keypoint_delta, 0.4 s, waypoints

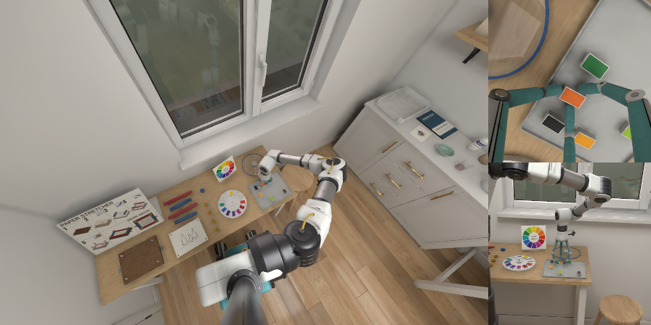R 123 1226 475, 0 100 0, 52 0 -85, 27, tips 0 -19 200, 18 10 200, -18 10 200. Base. Camera 1996, 0 89 46, 100 0 0

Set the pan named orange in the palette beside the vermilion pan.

R500500500510499481489499517t500512496i485491495m515492495 B500500500
